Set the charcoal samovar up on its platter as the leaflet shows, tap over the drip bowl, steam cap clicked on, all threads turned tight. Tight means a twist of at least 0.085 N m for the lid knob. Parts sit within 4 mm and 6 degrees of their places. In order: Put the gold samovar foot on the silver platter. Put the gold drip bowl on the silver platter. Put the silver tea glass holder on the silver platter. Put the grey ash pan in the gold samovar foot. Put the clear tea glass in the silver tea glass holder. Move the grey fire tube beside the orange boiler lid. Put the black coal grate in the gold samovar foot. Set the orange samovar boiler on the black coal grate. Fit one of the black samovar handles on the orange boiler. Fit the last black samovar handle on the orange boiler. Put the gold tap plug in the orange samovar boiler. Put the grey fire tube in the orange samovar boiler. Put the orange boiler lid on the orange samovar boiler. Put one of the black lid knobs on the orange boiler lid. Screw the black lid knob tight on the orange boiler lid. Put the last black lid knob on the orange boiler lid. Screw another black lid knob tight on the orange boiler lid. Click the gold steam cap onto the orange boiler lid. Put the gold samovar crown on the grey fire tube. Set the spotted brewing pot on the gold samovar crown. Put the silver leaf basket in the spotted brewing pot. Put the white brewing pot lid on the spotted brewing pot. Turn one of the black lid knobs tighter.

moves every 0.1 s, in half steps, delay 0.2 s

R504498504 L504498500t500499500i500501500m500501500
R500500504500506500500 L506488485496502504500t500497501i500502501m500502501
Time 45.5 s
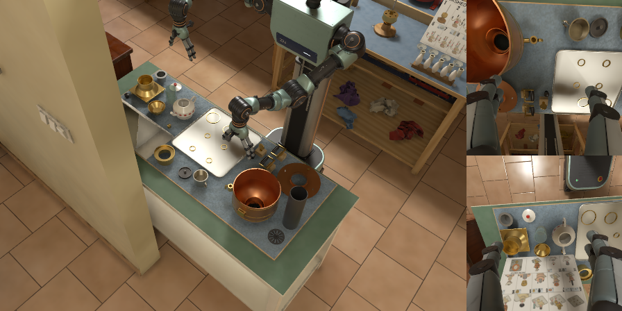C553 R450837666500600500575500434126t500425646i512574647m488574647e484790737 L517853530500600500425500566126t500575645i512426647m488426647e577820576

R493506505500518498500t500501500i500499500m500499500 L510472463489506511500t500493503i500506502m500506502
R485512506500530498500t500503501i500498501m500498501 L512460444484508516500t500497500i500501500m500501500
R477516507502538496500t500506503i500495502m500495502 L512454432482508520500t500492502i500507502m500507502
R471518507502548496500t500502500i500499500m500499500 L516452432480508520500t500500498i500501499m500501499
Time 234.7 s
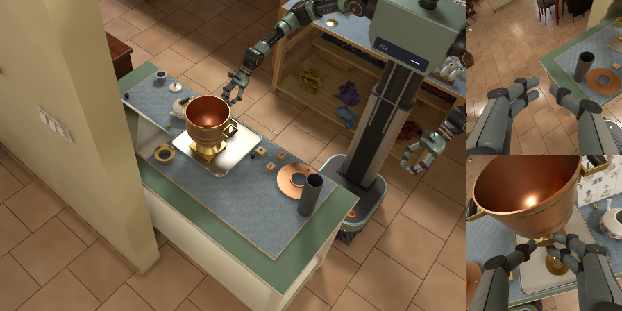C553 R508858600452571448442518579019t500481646i512522646m488512644e594789678 L663799467433565463472524593015t500517646i512484647m488485647e772794509

R504508500
R502508500
R502508502
R502510502
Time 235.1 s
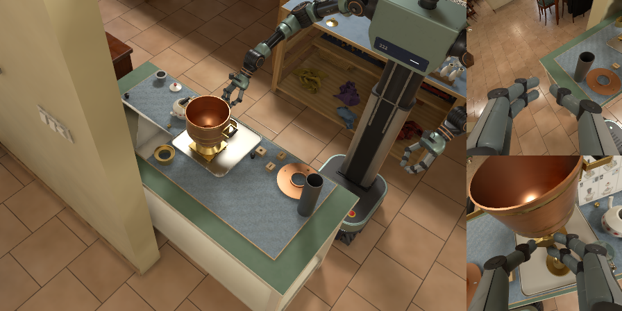C553 R508860600451570448442519580019t500481646i512522646m488512644e595792677 L663799467433565463472524593015t500517646i512484647m488485647e772794509

R502510502
R502508502
R502506500
R502508500
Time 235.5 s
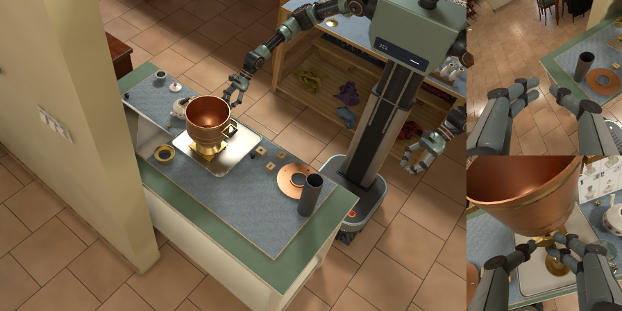C553 R508863600451570448443519580019t500481646i512522646m488512644e596794675 L663799467433565463472524593015t500517646i512484647m488485647e772794509

R502510502
R502508502
R502508500
R502508500
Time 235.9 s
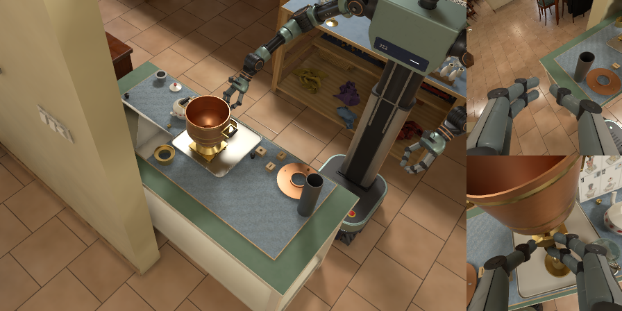C553 R508865600451570448443519580019t500481646i512522646m488512644e596796674 L663799467433565463472524593015t500517646i512484647m488485647e772794509

R502504502
R502500502
hold
hold
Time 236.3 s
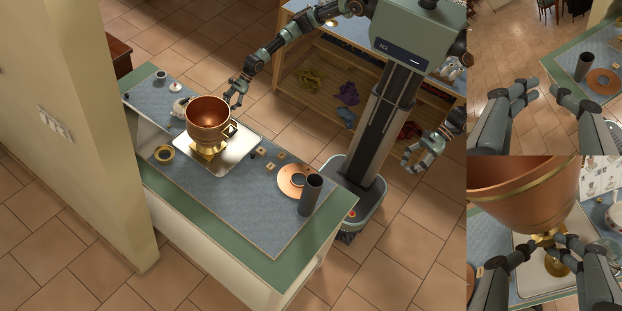C553 R508867600451570448442519580019t500481646i512522646m488512644e597797673 L663799467433565463472524593015t500517646i512484647m488485647e772794509

Rt500506498i500492498
Rt500501500i500499500
Rt500499500i500501500m500501500
Rt500497500i500502500m500503500
Rt500496500i500503500m500505501
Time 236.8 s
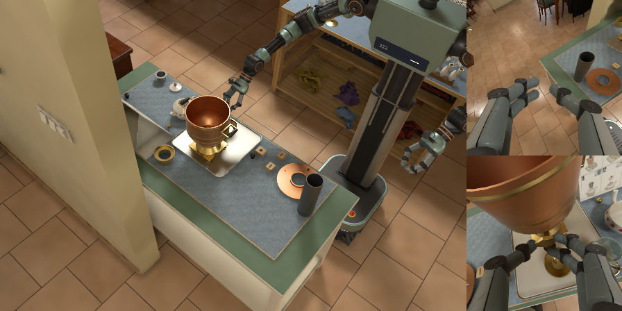C553 R508867600451570448443519580020t500480646i512523647m488512644e597797673 L663799467433565463472524593015t500517646i512484647m488485647e772794509

Rt500493500i500506500m500510501
Ri500506500m500511502
hold
Ri500500499m500506501
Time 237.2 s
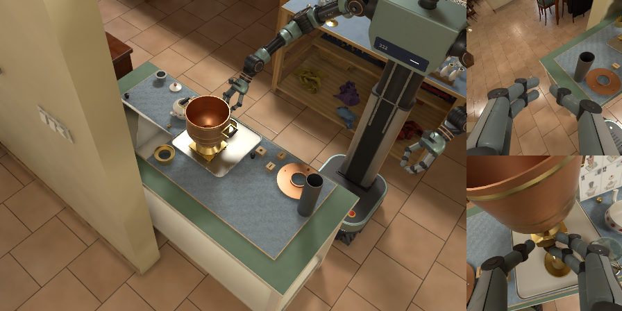C553 R508867600451570448443519580032t500474646i512528647m488519645e597797673 L663799467433565463472524593015t500517646i512484647m488485647e772794509

Ri500497500
R507490505
R516474518
R525458523500496500500t500498499i500501500m500503500
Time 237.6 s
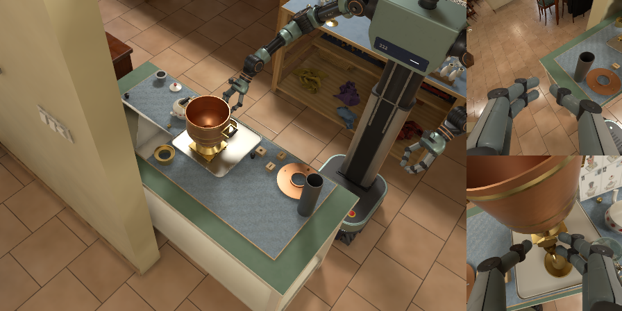C553 R508867600451570448443519580038t500472646i512528646m488526646e597796674 L663799467433565463472524593015t500517646i512484647m488485647e772794509

R527444507500484500500t500498500
R530444478502474502500t500496500i500504500m500504500
R544464445502468504500
R557484421502464504500t500495500i500504500m500504500
